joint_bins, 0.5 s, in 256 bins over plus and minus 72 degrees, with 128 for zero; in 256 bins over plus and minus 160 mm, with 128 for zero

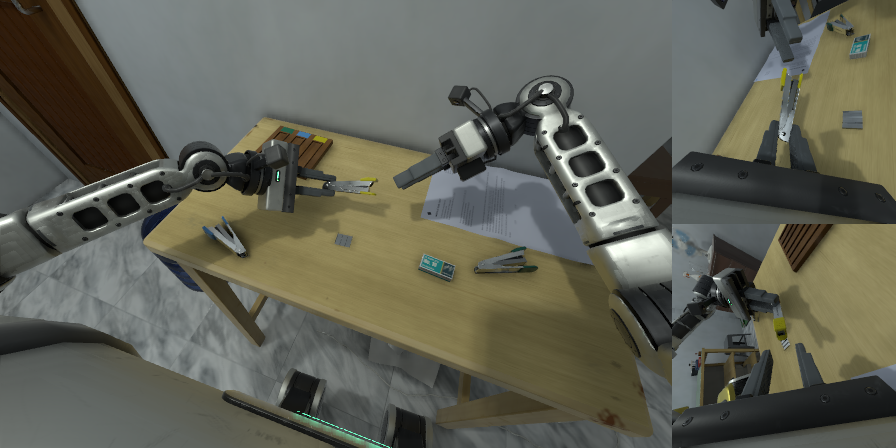R joints 54 12 -39 68 -86 95 -16, 471 15 99, -34 75 -57, 71 -19 -68, 32. L joints 17 58 -33 117 -102 34 -70, 457 148 61, 53 -70 -47, -75 -14 -64, 16. Torso joints 305. Base. Head 18 52. Camera 111 22 421, 58 18 -79, 30 -95 0

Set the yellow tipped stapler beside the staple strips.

126 124 129 126 124 127 129 75 129 126 127 128 128 127 125 26 127 128 128 128 128 128
